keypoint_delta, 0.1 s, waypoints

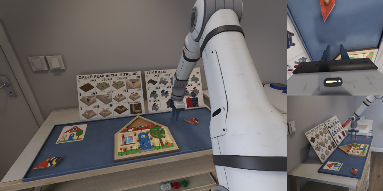R 179 476 636, 0 100 0, 15 0 -99, 30. Camera 548, 0 47 89, 100 1 0

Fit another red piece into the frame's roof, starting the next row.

R576500514502500500502500500
